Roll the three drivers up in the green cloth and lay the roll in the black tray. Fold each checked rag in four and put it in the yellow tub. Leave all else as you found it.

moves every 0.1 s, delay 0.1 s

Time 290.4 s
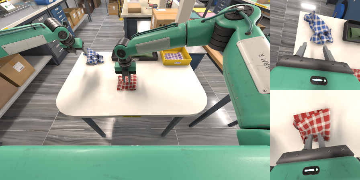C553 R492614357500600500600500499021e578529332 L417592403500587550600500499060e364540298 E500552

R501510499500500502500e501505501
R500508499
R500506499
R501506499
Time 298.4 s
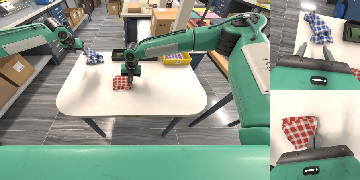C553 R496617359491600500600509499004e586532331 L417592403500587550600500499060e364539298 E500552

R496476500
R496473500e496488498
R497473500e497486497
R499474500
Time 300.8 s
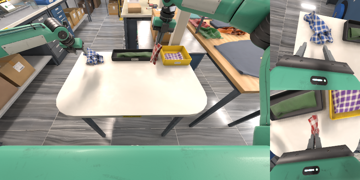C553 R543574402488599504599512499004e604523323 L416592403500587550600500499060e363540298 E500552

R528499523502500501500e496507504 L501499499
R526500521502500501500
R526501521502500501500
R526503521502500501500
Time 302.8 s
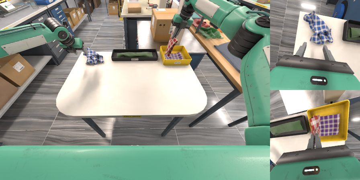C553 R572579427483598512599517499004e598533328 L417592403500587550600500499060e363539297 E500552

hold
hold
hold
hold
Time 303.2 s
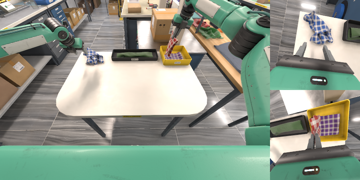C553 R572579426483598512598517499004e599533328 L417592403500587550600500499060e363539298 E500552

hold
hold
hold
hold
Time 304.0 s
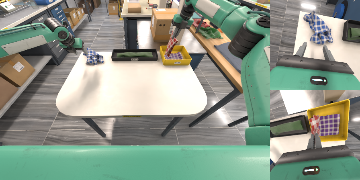C553 R572579426483598512598517499004e599533328 L417592403500587550600500499060e363539298 E500552

hold
hold
R502501499
R503504499501500502500
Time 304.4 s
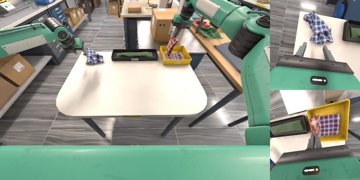C553 R572579427483598512598517499004e598534328 L417592403500587550600500499060e363539298 E500552

R505509499501500503500
R508511499500500503500
R508512499500500504500
R509513499500500504500
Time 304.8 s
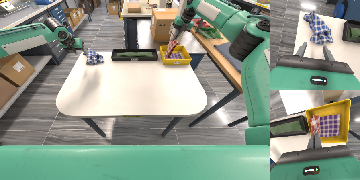C553 R574584427478597512598522499004e601537327 L417592403500587550600500499060e363539298 E500552

R511514498500500504500e502509501
R513513498500500504500
R516514498500500504500
R518515498500501504500
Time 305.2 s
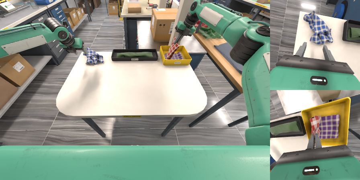C553 R580590427473595512596528500004e605541327 L417592403500587550600500499060e363540298 E500552

R519515499500500504500
R519514499501500504500
R518514498501500503500
R516514497500500503500
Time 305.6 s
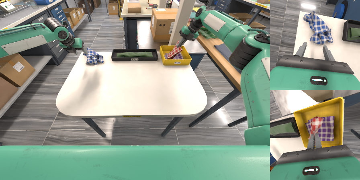C553 R588597427468594513594533499004e608546326 L417592403500587550600500499060e363539297 E500552

R513513498500500503500
R511513499500500502500
R511514498500500502500
R510513498500500502500
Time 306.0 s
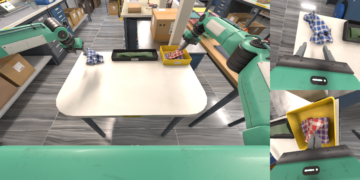C553 R593603427464592512593536500004e607550326 L416592403500587550600500499060e363539298 E500552

R511513497500501502500
R509513497500500502500
R509511497501500502500
R506509498500500502500
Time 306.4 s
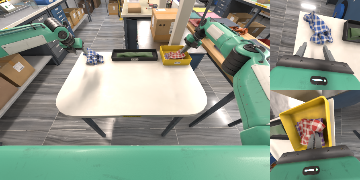C553 R597609427461591512592539499004e606554327 L416592403500587550600500499060e363539297 E500552

R505505498
R501503497
R501501496
hold
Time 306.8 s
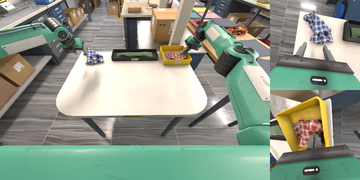C553 R599611427460591512591540499004e600556329 L417592403500587550600500499060e363539297 E500552

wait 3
R499499496
R499499496501500500505
R499500496
R501500496500500501507
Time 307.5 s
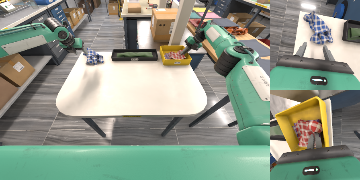C553 R599611427460591512592540499008e603556328 L417592403500587550600500499060e363539297 E500552

R499501497
R497501496500500500508
R499500496
R502498495
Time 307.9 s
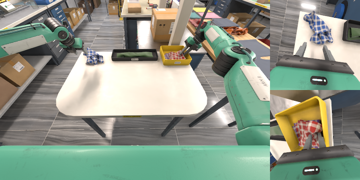C553 R599612427460591512591541500023e601557329 L417592403500587550600500499060e364539297 E500552

R501496496
R504492495
R505487495
R507484494
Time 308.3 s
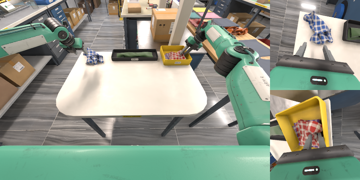C553 R600610427460591512591541499023e602555328 L417592403500587550600500499060e363539297 E500552

R506482494
R506482494
R504483494
R501485494500500499508
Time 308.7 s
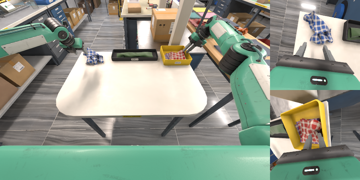C553 R603603426460591512591541499023e604552328 L416592403500587550600500499060e363540298 E500552

R498486493500499498500
R493486493501498497506e515488491
R490486493502498495500
R488485492502497493506
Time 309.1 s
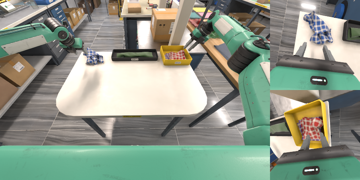C553 R601598425463592512593537501036e612547324 L416592403500587550600500499060e363540297 E500552

R485486493502496491500
R484486494502496490506
R484487494502496490500
R486488494502496491506
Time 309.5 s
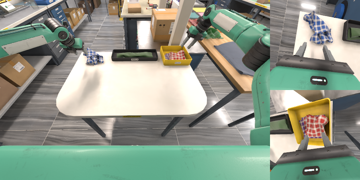C553 R595592423475596513597524507048e616541321 L416592403500587550600500499060e363540298 E500552

R487490495502497492500
R489492496502497494506
R492494497502498496500
R496496498501499498500
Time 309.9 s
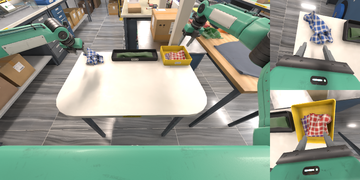C553 R590588421485598516598513513060e616537320 L417592403500587550600500499060e363540298 E500552

R499498498
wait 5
R500499499
hold
R499499499
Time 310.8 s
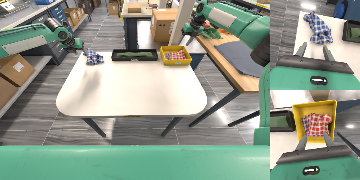C553 R589588421486598516598512513060e616537320 L416592403500587550600500499060e363540298 E500552

hold
hold
R501499499500499499496
R501499499500498499492
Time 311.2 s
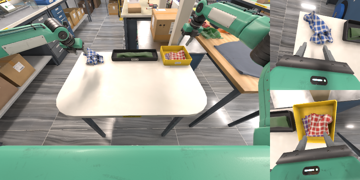C553 R589588421486598516598512514056e616537321 L416592403500587550600500499060e363540298 E500552

R502500499501496498500
R503500498502495497496
R504500498502493496500e497498501
R503500499503491496496e497498502
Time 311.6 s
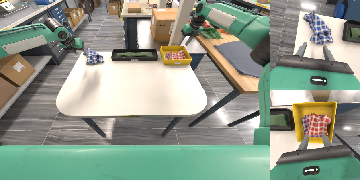C553 R590588421489598516597507521048e616536320 L416592403500587550600500499060e363540298 E500552

R503500500503489496500
R505501499503488495497
R505502499503487494500
R506502499504486494496
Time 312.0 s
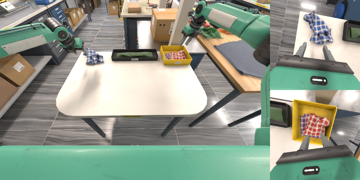C553 R592589422493598519592499538041e617535319 L416592403500587550600500499060e363539298 E500552

R506502499504485493500
R507502499505484493496
R506502500505483493500e503499498
R506502500505483493496
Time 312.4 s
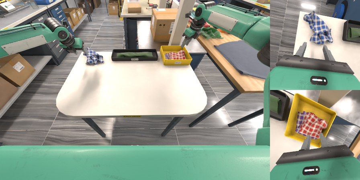C553 R594590422498597524580487558033e620535318 L416592403500587550600500499060e363540298 E500552

R506502500504483492500
R507502500504483492496
R506503500505483492500
R506503500505482492496
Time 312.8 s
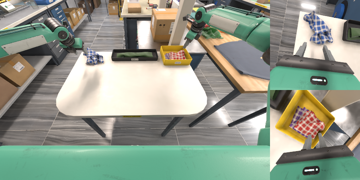C553 R597592423502595531560474575025e623536316 L416592403500587550600500499060e363540298 E500552

R507503500505483492500
R506503500505483493496
R505503499504484493500e505501496
R506503500504485493496
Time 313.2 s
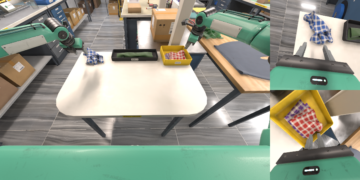C553 R599593423504593537536464586017e627536313 L416592403500587550600500499060e363540298 E500552

R505503500504486494500
R505504500504487494497
R505504500503488495500
R504504500503489495500
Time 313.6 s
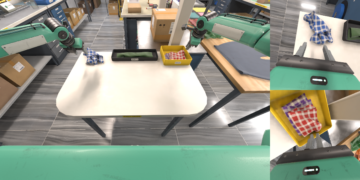C553 R601595424504590543515457589010e630538311 L416592403500587550600500499060e363540298 E500552

R504504499503490496500
R503504499502492497490
R503504499501494498500
R502504500501496498500
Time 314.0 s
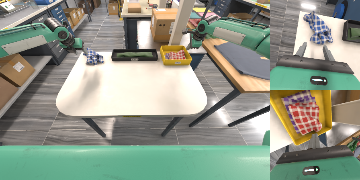C553 R603598424503589546502454589000e631539310 L416592403500587550600500499060e363540298 E500552

R502505499501498499500
R501506499
R502508499
R502509500e496503504
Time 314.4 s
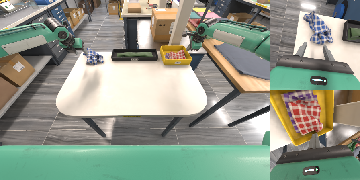C553 R604601424503588547499453588000e632541310 L416592403500587550600500499060e363540298 E500552

R501511501e495504505
R501511501e495506506
R501513501e495508506
R501513502
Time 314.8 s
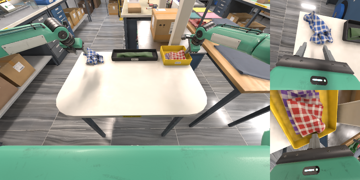C553 R604606425503588547500453588000e631543310 L416592403500587550600500499060e363540298 E500552

R501513502
R501511502
R501509502
R500507503
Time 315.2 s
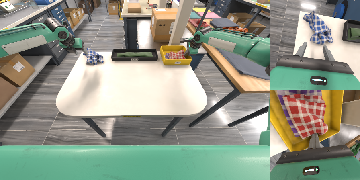C553 R605612426503588547500453588000e630546312 L416592403500587550600500499060e363540298 E500552

R500504503
R500502503
R500501504
R500501506
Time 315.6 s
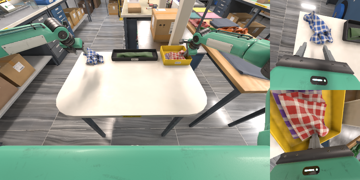C553 R605613428503588547499453588000e628547313 L416592403500587550600500499060e363540298 E500552

R500501507
R500500507
R499499507
R500499508
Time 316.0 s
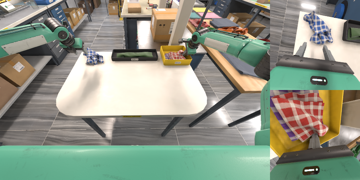C553 R605614432503588547500453588000e625548316 L416592403500587550600500499060e363540298 E500552

R500499508
R499499507
R499499506
R500499506501500499500
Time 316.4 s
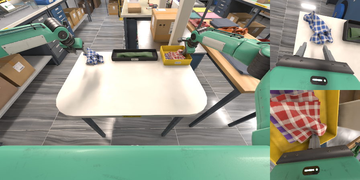C553 R604614435503588547500453589000e621550318 L416592403500587550600500499060e363540298 E500552

R500498506
R500497507501500500500
R499497507502500500500
R499497507502500500500
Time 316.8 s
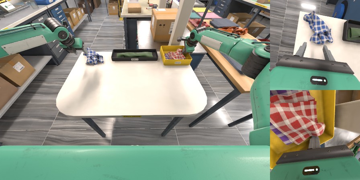C553 R604613439504588548499452588000e618551320 L416592403500587550600500499060e363540298 E500552

R499497506502500500500
R499497505502500500500
R499498505502500500500
R500498504
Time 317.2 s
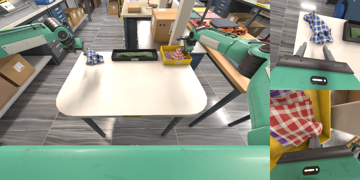C553 R604613442504586550499450586000e616552322 L416592403500587550600500499060e363540298 E500552

R499498503501500500500e492500505 Le502501502
R499497502
R500497500501500500500
hold
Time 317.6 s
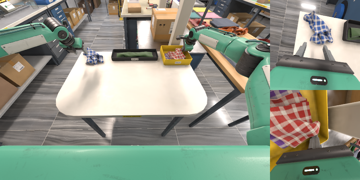C553 R604612443504586551499449586000e615551323 L417591403500587550600500499060e363539297 E500552

hold
hold
R501496497
R501493495
R502489493
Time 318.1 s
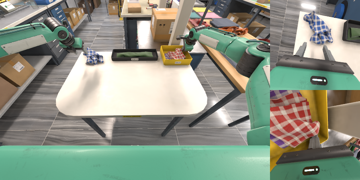C553 R604611443504586551499449586000e616550322 L416591403500587550600500499060e363539297 E500552

R502487491499500500500
R502485490
R501486491499500500512
R500486493498500500500
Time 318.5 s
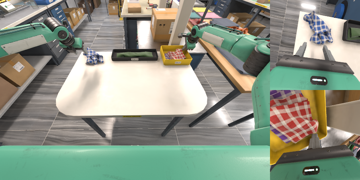C553 R605606439504586551499449586000e620546319 L416591403500587550600500499060e363539298 E500552

R498486494497500500523
R494486494496500500500
R492485493496500500535
R490484493495500500500
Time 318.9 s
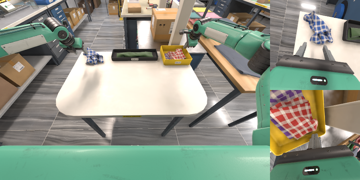C553 R603601437504589546499454589021e619543319 L416591403500587550600500499060e363539298 E500552

R490485494495500500515
R489486494495500500500
R490487494495500500511e486492507
R490489495495500500500
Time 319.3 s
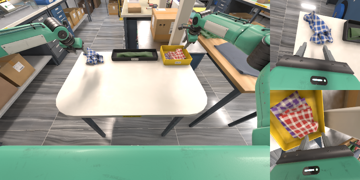C553 R599595435504592540499460592057e615540321 L416591403500587550600500499060e363539298 E500552

R492490496496500500512
R495493496497500500500
R496495497498500500500
hold
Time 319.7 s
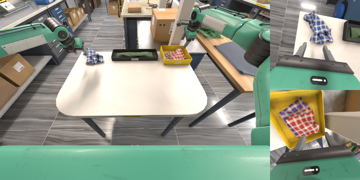C553 R595591434504594534499466594070e612538323 L417592403500587550600500499060e363539298 E500552

hold
hold
hold
R500499498500501501495
R500499499500503501491
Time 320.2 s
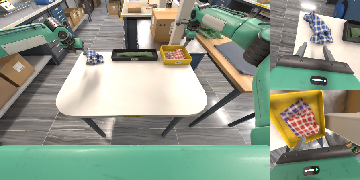C553 R595591434503594534500466594065e612538323 L416592403500587550600500499060e363539298 E500552

R499500499500505501500
R498501499500506502495
R497501499500508503500
R497501499501511504495
